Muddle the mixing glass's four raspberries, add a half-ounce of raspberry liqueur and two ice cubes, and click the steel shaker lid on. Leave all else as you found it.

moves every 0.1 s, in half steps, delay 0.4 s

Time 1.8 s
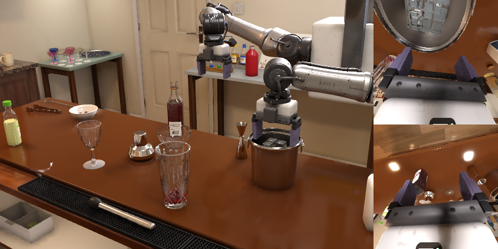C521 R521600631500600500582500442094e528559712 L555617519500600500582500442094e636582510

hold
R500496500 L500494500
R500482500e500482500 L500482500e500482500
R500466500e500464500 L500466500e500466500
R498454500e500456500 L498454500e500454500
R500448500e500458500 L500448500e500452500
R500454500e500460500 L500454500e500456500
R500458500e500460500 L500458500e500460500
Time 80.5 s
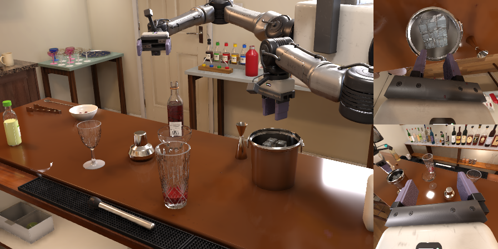C521 R469572618495517402400500505086e534552714 L558607539500600500448500585039e590569464

L482540488500464500500
L482542488500464500500
L485544492500470500500
L489544495500478500500
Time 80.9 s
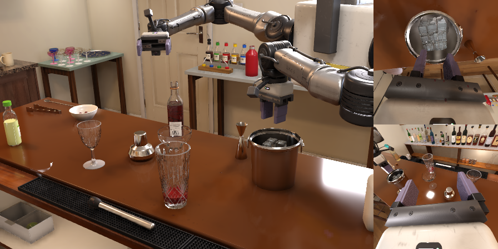C521 R469572618495517402400500505086e534552714 L557610538500600500440500580039e590571464

L496544499
L500544498500496500500
L500540498
L500532500500500502461
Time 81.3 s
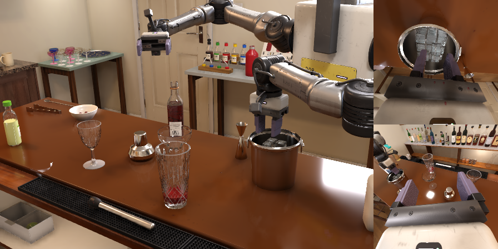C521 R469572618495517402400500505086e534552714 L553619536500600500422500562039e591577463

L500518500
L500506500
hold
hold
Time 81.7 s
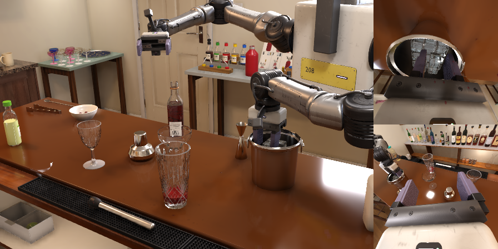C521 R469572618495517402400500505086e534552714 L552629535500600500418500558039e592583464

hold
hold
hold
hold
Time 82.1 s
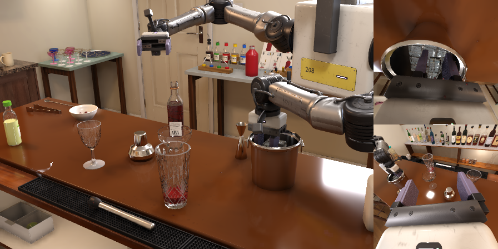C521 R469572618495517402400500505086e534552714 L552631535500600500418499558029e593584464

hold
L500482500
L500458500
L498430500
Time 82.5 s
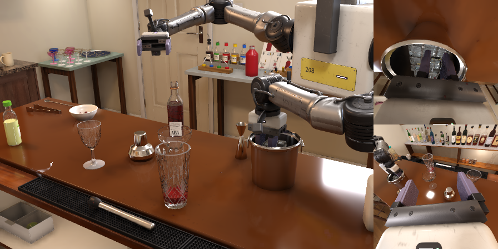C521 R469572618495517402400500505086e534552714 L552631535500600500418499558024e593584464

L494412497
L472410488
L447422479
L423452470
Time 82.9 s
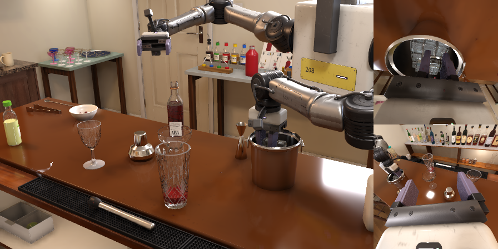C521 R469572618495517402400500505086e534552714 L552627535499600500418499558024e592582464

L406482465
L398498462e471488524
L395500460
L397500458
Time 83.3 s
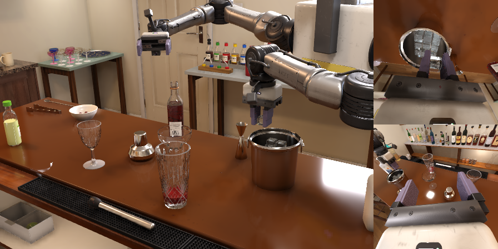C521 R469572618495517402400500505086e534552714 L546608533500600500419500558024e590571464

L397502460
L395504460
L397502460
L402502461e452486559
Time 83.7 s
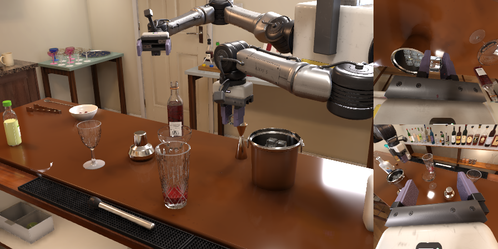C521 R469572618495517402400500505086e534553714 L525606525500600501418500558024e584568469

L410502466
L432502473
L457504482
L479502491
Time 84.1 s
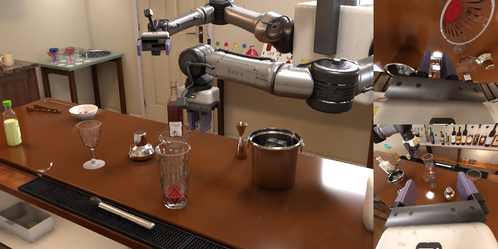C521 R469572618495517402400500505086e534553714 L502606516501600501419500558024e575567479

hold
hold
hold
hold
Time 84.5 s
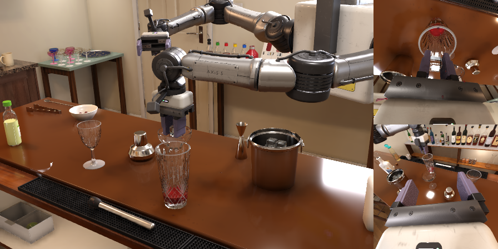C521 R469572618495517402400500505086e534552714 L487606510500600501418500558024e566565491

hold
hold
hold
L500518500
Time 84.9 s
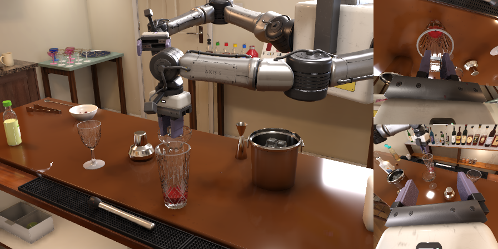C521 R469572618495517402400500505086e534552714 L486606510500600500418500558024e566565492

L500536500
L500550500
L500556500
L500560500
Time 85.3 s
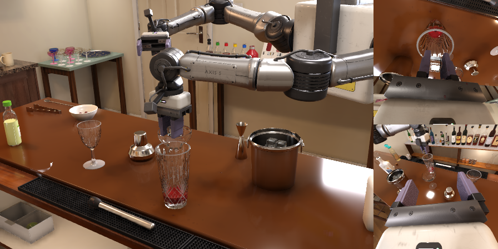C521 R469572618495517402400500505086e534552714 L486606510500600500418500558024e566565492

L502558500
L500548500
L500536500500500500510
L500520500500500500508
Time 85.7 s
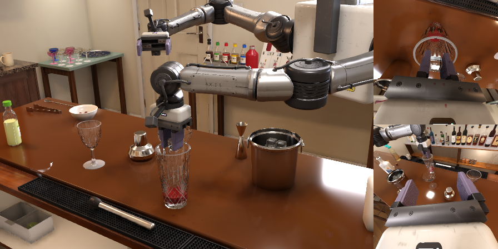C521 R469572618495517402400500505086e534552714 L486616510500600500418500558024e566571492

hold
hold
hold
hold
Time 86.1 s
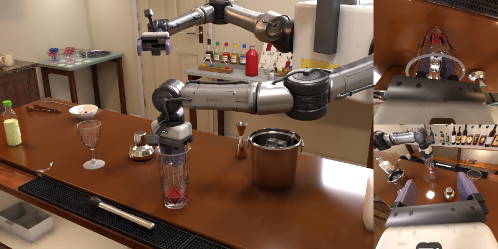C521 R469572618495517402400500505086e534552714 L486627510500600500418500558024e566577493

L500500500
hold
hold
hold
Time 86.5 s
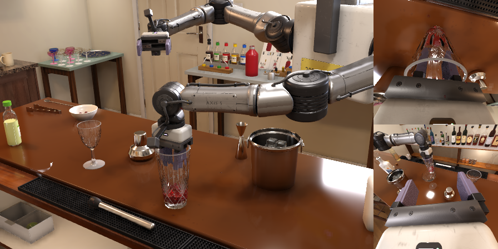C521 R469572618495517402400500505086e534552714 L486628510500600500418500558032e566578493

hold
hold
L500484500
L500464500e497476496
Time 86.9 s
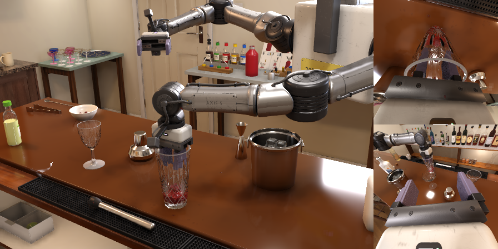C521 R469572618495517402400500505086e534552714 L486628510500600500418500558032e566578493

L500440498e497462494
L502422500500498500507e503456492
Re500502500 L515414506500492500500e508454483
L530420514500482498500e516462471
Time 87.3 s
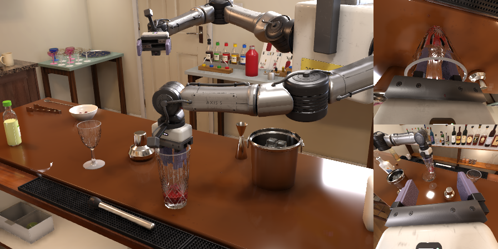C521 R469572618495517402400500505086e534552714 L486627510500600500418500558032e566577493

L553450521500466498500e530478455
L573482528500454500500
L589502532500446500500
L596506537502440500500
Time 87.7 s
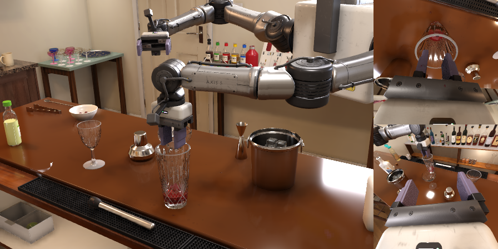C521 R469572618495517402400500505086e534552714 L488611510500600500417500556032e567568490

L598508539502436498500
L600508538502436498500e542508456
L600508538502438498500
L600508538500438498500
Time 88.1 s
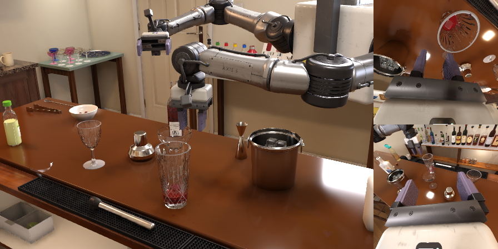C521 R469572618495517402400500505086e534552714 L503604516499600499404499527039e575566478

L600508538500436498500
L598508537502438498500
L590506534502444498500
L579506531502450498500
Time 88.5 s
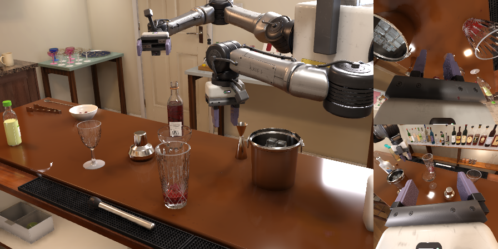C521 R469572618495517402400500505086e534553714 L524605524499600500402499479039e584568469

L564506527500458498500
L551504521500466498500
L536504513502478500500
L521502509502486500500
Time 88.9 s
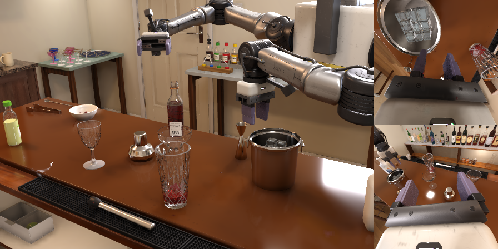C521 R469572618495517402400500505086e534553714 L545607532500600500421499438039e590570464

L511502505
L502500502
hold
hold
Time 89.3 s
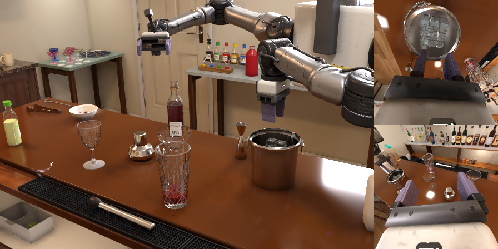C521 R469572618495517402400500505086e534553714 L557607536500600500440500420039e591571463

L506514501
L512528502500502500500
L520546501500506500500
L524558501500508500500
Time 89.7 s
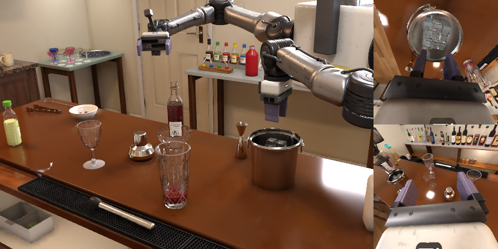C521 R469572618495517402400500505086e534553714 L558608537500600500442500419039e591571463

L520556501
L512548500500502500500
L506544499
L502542500e505518503
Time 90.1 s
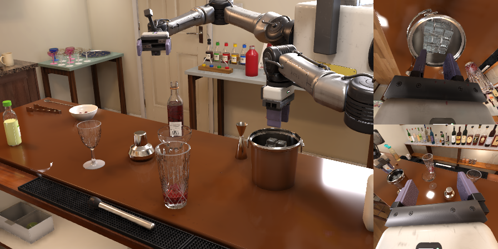C521 R469572618495517402400500505086e534553714 L561613537500600500440500420039e592575462

L500536500
L498528500
L500516500
hold
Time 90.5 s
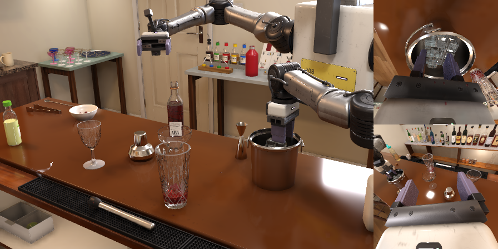C521 R469572618495517402400500505086e534553714 L564625537500600500438500421039e595582462

L500500500
L500500500498500500461
hold
hold
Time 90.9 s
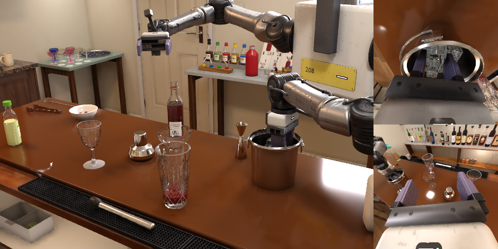C521 R469572618495517402400500505086e534552714 L564631537500600500438500421039e596585462

hold
hold
hold
hold
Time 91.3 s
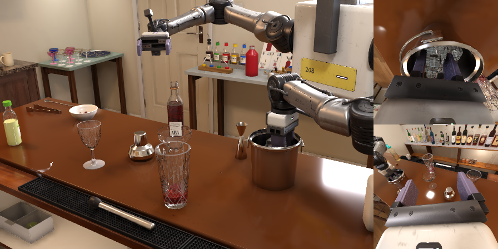C521 R469572618495517402400500505086e534552714 L564631537500600499438500421039e595585462

hold
hold
hold
L500482500
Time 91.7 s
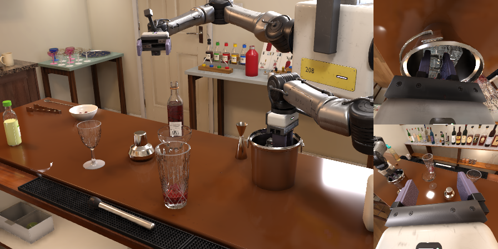C521 R469572618495517402400500505086e534552714 L564631537500600499438500421024e595585462

L500460500
L500434500
L494414497
L472410490
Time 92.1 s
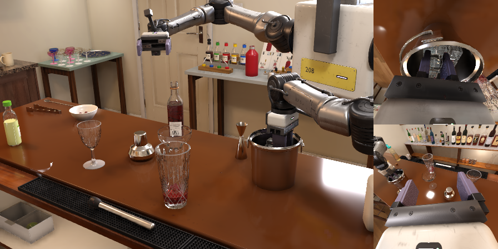C521 R469572618495517402400500505086e534552714 L564631537500600499438500421024e595585462

L447422481
L423452472
L404480465
L398496464
